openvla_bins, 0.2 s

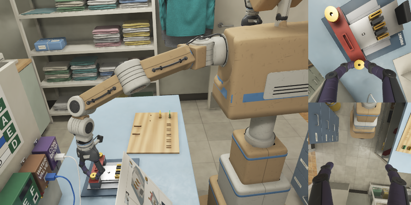R 477 -295 1229, 6 86 50, -99 10 -6, 126, tips 0 -74 146, 0 74 147. L -235 282 935, 5 86 50, 91 16 -37, 18, tips 0 17 145, 0 -18 146. Base. Camera 780, -5 -86 -50

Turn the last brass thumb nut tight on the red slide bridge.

128 128 128 128 128 128 255 128 128 128 128 128 128 129 129 129 132 193 166 8 128 128 128 128 128 128 128 128 128
